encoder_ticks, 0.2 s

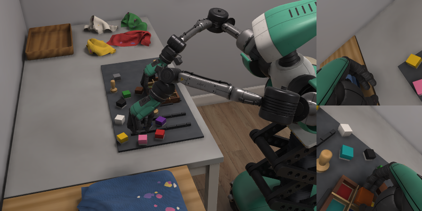R joints 143 70 -115 117 73 -66 52, 584 -271 859, 2 -2 -100, 100 -3 2, 27, tips 14 25 124, 24 67 125, 6 68 125, -10 43 56, -22 42 51. L joints 141 26 -110 75 90 -66 50, 705 97 942, 0 1 -100, -100 1 0, 15, tips 15 -32 125, 24 -62 126, 6 -62 125, -10 -40 66, -21 -39 59. Torso joints 91. Base. Camera 860 1093 1721, -17 -81 -56, -97 24 -4
3679,2846,739,3375,2874,1300,2636,27,14,25,124,24,67,125,6,68,125,-10,43,56,-22,42,51,3650,2342,794,2904,3073,1291,2615,15,15,-32,125,24,-62,126,6,-62,125,-10,-40,66,-21,-39,59,91,0,0,2048

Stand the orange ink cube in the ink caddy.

3669,2848,736,3378,2862,1309,2643,13,14,28,124,24,65,125,6,67,125,-10,42,56,-22,42,51,3650,2342,794,2904,3073,1291,2615,16,15,-32,124,24,-62,126,6,-62,125,-10,-40,65,-21,-39,59,91,0,0,2048
